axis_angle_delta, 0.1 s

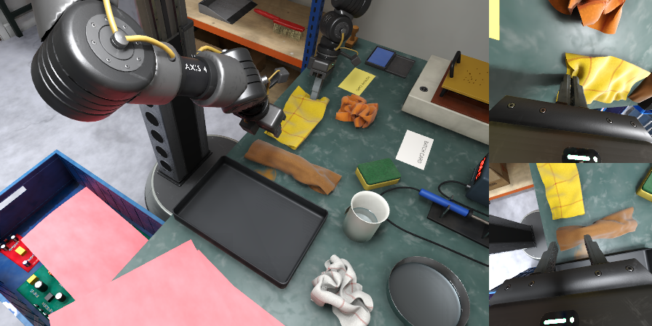R 358 -133 143, 0 47 -88, 100 0 0, 51. L 351 175 16, 3 -35 -94, 10 -93 35, 4. Base. Camera 637 -634 741, -34 51 -79, 83 56 0

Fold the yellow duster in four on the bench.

right position: 0.1 0.0 0.0; rotation: 0.10 0.99 -0.04 0.1
left position: -0.1 -0.1 0.3; rotation: 0.59 -0.81 0.00 0.5; gripper: 2.0
base: 0.0 0.0 0.0
